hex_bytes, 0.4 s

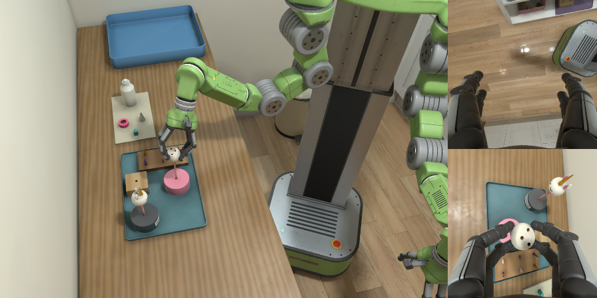R -151 940 784, -25 85 -46, -92 -36 -17, 26, tips 19 -20 146, 18 22 146, -18 21 147, -18 -21 146. L 531 1065 432, -5 100 -1, -5 1 100, 126, tips 18 74 147, 18 -74 147, -18 -74 147, -18 74 147. Base. Camera 1106, 0 76 65, 100 0 0

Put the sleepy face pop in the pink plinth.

79D7AC8D5800800800E9F800800800800800800800800800800800800800800800800800800000800800800800800800800800800800800800800800800
